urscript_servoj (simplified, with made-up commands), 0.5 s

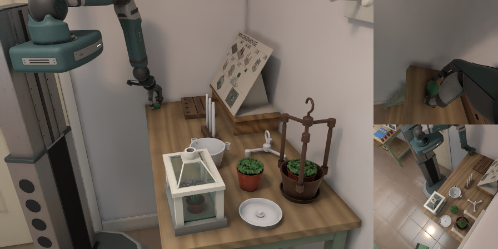R joints -71 82 90 -29 0, 221 516 16, 0 0 -100, 32 95 0, 33, tips 15 14 124, 15 80 125, 6 44 74. Torso joints 917. Base. Camera 679 -990 652, -18 88 -43, 98 17 -5
servoj([-1.2405, 1.4310, 1.5765, -0.5145, -0.0025])
rq_move(166)
set_thumb([0.015, 0.014, 0.124])
set_index([0.015, 0.080, 0.125])
set_middle([0.006, 0.044, 0.074])
set_torso([0.917])
set_base([0.000, 0.000, 0.0000])

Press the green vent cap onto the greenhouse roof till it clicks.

rq_move(199)
set_thumb([0.015, 0.022, 0.124])
set_index([0.015, 0.071, 0.125])
set_base([0.000, 0.000, -0.0001])
